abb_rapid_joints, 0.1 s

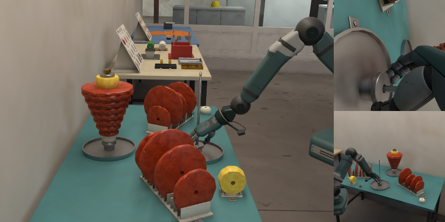R joints -49 36 113 -18 -45, 467 442 47, 54 -3 -84, 12 99 4, 50, tips 14 15 124, 20 82 126, 4 77 125. Torso joints 474. Base. Camera -697 1335 665, 80 -51 -31, -53 -85 2
MoveAbsJ [-48.6,35.9,112.9,-18.5,-45.0], vmax, fine, tool0;
g_MoveTo 49.6;
Set_thumb [14.3,14.6,124.4];
Set_index [20.4,81.7,125.6];
Set_middle [4.4,76.8,125.3];
Set_torso [473.9];
Set_base [0.0,0.0,0.0];

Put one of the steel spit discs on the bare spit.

MoveAbsJ [-48.6,36.0,112.8,-18.6,-45.0], vmax, fine, tool0;
g_MoveTo 50.9;
Set_thumb [14.3,12.5,124.4];
Set_index [20.4,83.7,125.6];
Set_middle [4.5,78.7,125.3];
